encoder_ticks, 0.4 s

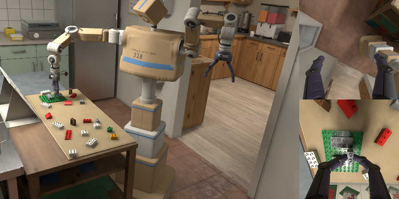R joints 91 72 -112 81 -70 3 45, 328 -558 67, 0 -1 -100, 58 82 -1, 8, tips 0 -10 145, 0 15 146. L joints 137 -2 94 94 84 47 -93, 300 499 384, 0 0 -100, 0 -100 0, 126, tips 0 75 146, 0 -74 147. Torso joints 596. Base. Camera 1815 643 831, -87 -30 -38, -36 93 9
3088,2869,779,2969,1254,2083,2556,8,0,-10,145,0,15,146,3611,2026,3114,3121,3002,2579,985,126,0,75,146,0,-74,147,596,0,0,2048

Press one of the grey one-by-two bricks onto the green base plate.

3078,2910,786,3033,1296,2038,2575,0,0,18,127,0,-28,116,3611,2026,3113,3122,3002,2579,983,126,0,75,146,0,-74,147,596,0,0,2048
